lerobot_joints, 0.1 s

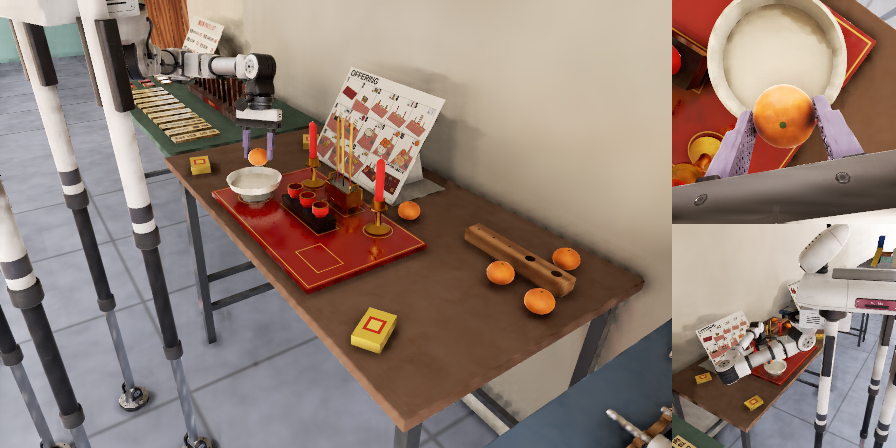R joints -41 75 94 138 91 91 56, 464 -183 115, -23 -10 -97, -44 90 1, 52. Torso joints 682. Base. Camera -406 -1113 631, 69 53 -50, 61 -79 1
{"j1.pos": -40.5, "j2.pos": 74.9, "j3.pos": 94.0, "j4.pos": 138.4, "j5.pos": 90.9, "j6.pos": 91.0, "j7.pos": 55.6, "grip.pos": 48, "t1.pos": 681.7, "forward.pos": 0.0, "left.pos": 0.0, "turn_left.pos": 0.0}

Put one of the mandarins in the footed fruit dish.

{"j1.pos": -41.0, "j2.pos": 74.0, "j3.pos": 95.9, "j4.pos": 138.2, "j5.pos": 92.7, "j6.pos": 89.9, "j7.pos": 56.3, "grip.pos": 45, "t1.pos": 681.8, "forward.pos": 0.0, "left.pos": -0.2, "turn_left.pos": 0.0}
